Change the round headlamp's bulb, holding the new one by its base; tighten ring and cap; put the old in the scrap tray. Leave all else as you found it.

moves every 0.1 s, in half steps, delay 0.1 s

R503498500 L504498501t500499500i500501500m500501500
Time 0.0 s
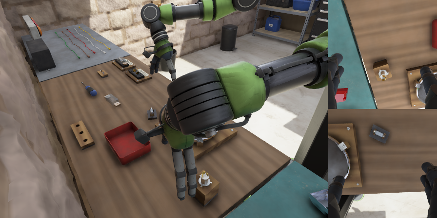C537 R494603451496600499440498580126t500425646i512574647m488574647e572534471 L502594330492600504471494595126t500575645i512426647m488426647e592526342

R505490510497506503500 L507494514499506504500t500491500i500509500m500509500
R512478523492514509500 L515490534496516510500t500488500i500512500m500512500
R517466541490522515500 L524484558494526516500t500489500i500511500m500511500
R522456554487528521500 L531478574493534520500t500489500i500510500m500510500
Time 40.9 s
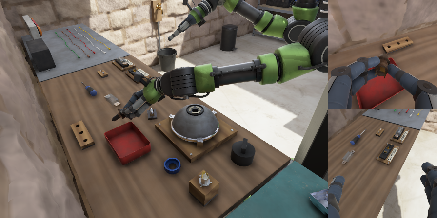C537 R511574501429565529538500593126t500425646i512574647m488574647e632571475 L464603394418557493492500600011t500515644i512487646m488486646e594547373

R501552498e501548498 L504552498e494542500
R501560498e503552500 L503560500e492544501
R501560498e503552500 L503558500e492544501
R503554500e501552498 L503554500e494546500
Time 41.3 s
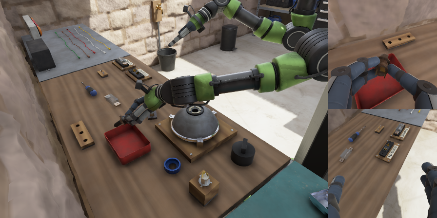C537 R511582501429565529538500593126t500425646i512574647m488574647e633578475 L464611394418557493492500600011t500515644i512487646m488486646e594554373

R504550498e500552500 L504550498e496548499
R504548498e499552502 L504548498e496548499
R503544497e497552500 L503544500e497548500
R501546498e496552502 L503546500e497548500
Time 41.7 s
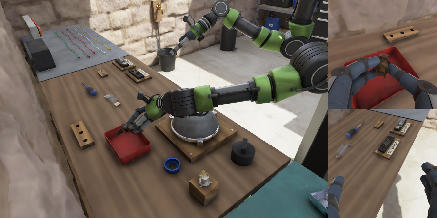C537 R511592501429565529538500593126t500425646i512574647m488574647e633587474 L464620394418557493492500600011t500515644i512487646m488486646e594562373

R501548498e497552500 L503548500e496548499
R503548500e499552502 L504548498e496548499
R503542500e496550502 L503540497e498550499
R503526500e493544502 L503526497e501546498
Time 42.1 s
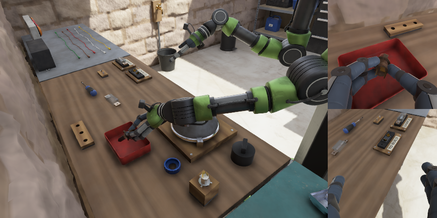C537 R511600501429565529538500593126t500425646i512574647m488574647e633595474 L464629394418557493492500600011t500515644i512487646m488486646e594571373

hold
hold
L503498500
hold
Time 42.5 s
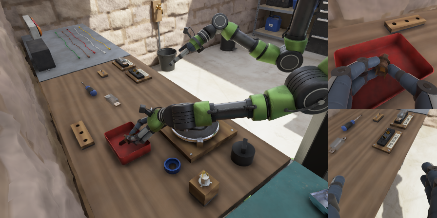C537 R511603501429564529538500593126t500425646i512574647m488574647e632601475 L464632394418557493492500600011t500515644i512487646m488486646e595577373

hold
Lt500490496i500509496m500510496
Lt500497499i500503499m500504499
Lt500501500i500499500m500499500
Lt500502500i500498500m500498500
Lt500503500i500497500m500496500
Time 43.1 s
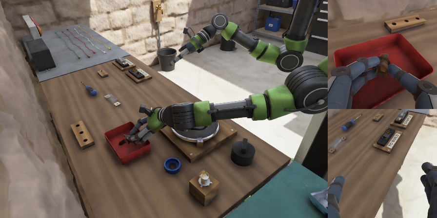C537 R511604501429565529538500593126t500425646i512574647m488574647e632601475 L464633394418557493492500600013t500517645i512486646m488486647e594577373

Lt500504500i500496500m500496500
Lt500511500i500488500m500488500
L503494500t500509501m500490500
L504472498t500506501
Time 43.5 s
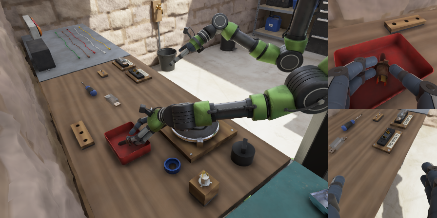C537 R511604501429565529538500593126t500425646i512574647m488574647e632601475 L464632394418557493492500600024t500522645i512481646m488480647e594577373

L507448495
L520428483500498497500
L540424466501496496500
L566440443501494493500
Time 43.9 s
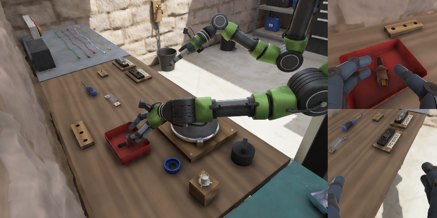C537 R511604501429565529538500593126t500425646i512574647m488574647e632601475 L465626393418557493492500600038t500528646i512473646m488473647e597579372

L586460426502492491500
L596476414501492490500
L599482414501492490500
L597484412501492490500
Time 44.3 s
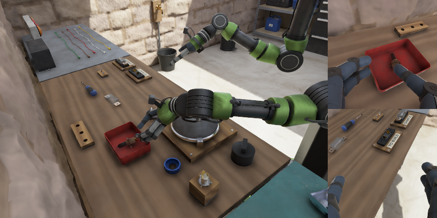C537 R511604501429565529538500593126t500425646i512574647m488574647e632601475 L477618382422561491488500599038t500528646i512473646m488473647e610588368

L597484412502492489500
L597484412502490489500
L599486414502490489500
L599486414502490489500
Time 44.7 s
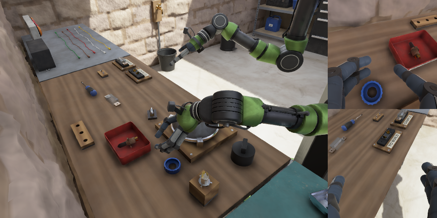C537 R511604501429565529538500593126t500425646i512574647m488574647e632601475 L494615367426566488483500599038t500528646i512473646m488473647e623594364

L598486415502492489500
L593484417501492490500
L588486423501492490500
L578488432502494491500
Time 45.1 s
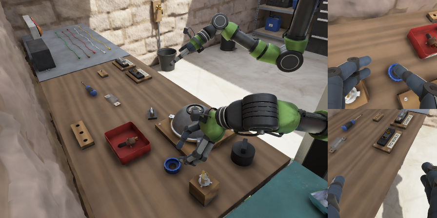C537 R511604501429565529538500593126t500425646i512574647m488574647e632601475 L510613353431571485478500598038t500528646i512473646m488473647e634598362

L564490442501494493500
L541492462501496496500
hold
hold
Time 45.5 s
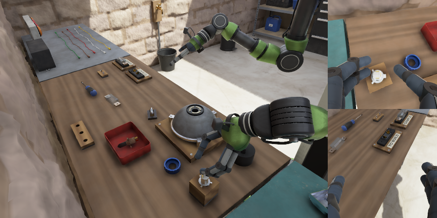C537 R511604501429565529538500593126t500425646i512574647m488574647e632601475 L522611342435574483475500597038t500528646i512473646m488473647e640599361

hold
hold
hold
L500502500503500487500t500497500i500504500m500504500
L500506500507500474500t500496499i500503499m500504499
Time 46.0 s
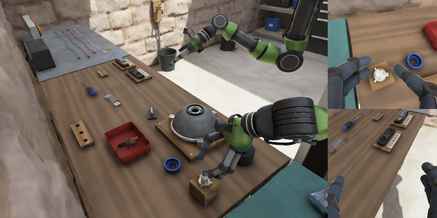C537 R511604501429565529538500593126t500425646i512574647m488574647e632601475 L523611342435574483475500597038t500528646i512473646m488473647e640599361

L498510499510500464500t500497500i500503500m500503500
L498512499511500460500t500495499i500503500m500504499
L498512499511500457500t500490497i500507498m500507498
L498512499511500457500t500501500i500500501m500500501
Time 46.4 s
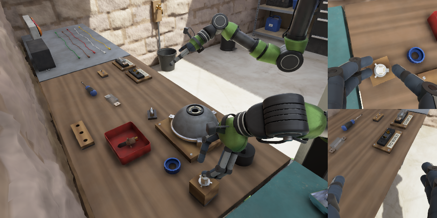C537 R511604501429565529538500593126t500425646i512574647m488574647e632601475 L522613342449585487475500597031t500524645i512476646m488477646e631597358

L498512499511500457500i500499501m500498501
L498512499511500457500i500497501
L497512500511500457500t500502501
L497514500511500457500
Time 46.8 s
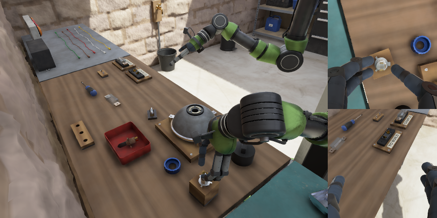C537 R511604501429565529538500593126t500425646i512574647m488574647e632601475 L522616342473596493474500597029t500524645i512477647m488477647e619592354

L498520499510500461500
L498526499509500468500
L501532498506500481500
L503532500504500490500
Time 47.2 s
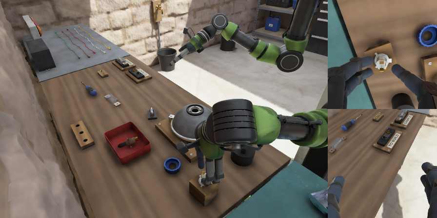C537 R511604501429565529538500593126t500425646i512574647m488574647e632601475 L522619342496600499475500597030t500524646i512477646m488477647e609586351

L503524500
hold
hold
hold
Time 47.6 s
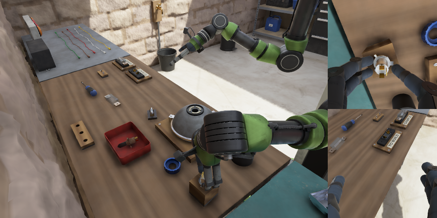C537 R511603501429565529538500593126t500425646i512574647m488574647e632601475 L522624342501600500474500597030t500524646i512477646m488477647e607585351

hold
hold
hold
L503498503
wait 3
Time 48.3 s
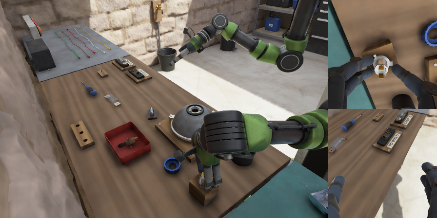C537 R511604501429565529538500593126t500425646i512574647m488574647e632601475 L522624342500600500475500597030t500524646i512477646m488477647e607585351

L501498498t500496500i500504500m500505500
Lt500495500i500505500
Lt500495500m500505500
Lt500495500i500505500m500506500
Lt500495500i500505500m500505500
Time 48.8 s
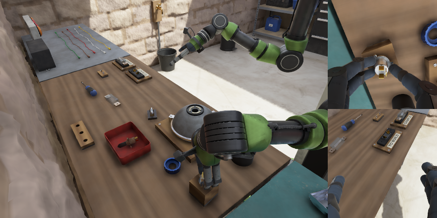C537 R511604501429565529538500593126t500425646i512574647m488574647e632601475 L522624342500600500475500597021t500520646i512481646m488482647e607585351

Lt500495500i500505500m500506500
Lt500495500i500505500m500506500
Lt500498499i500501499m500502499
Lt500494497i500504498m500505497
Lt500490495i500507497m500507496
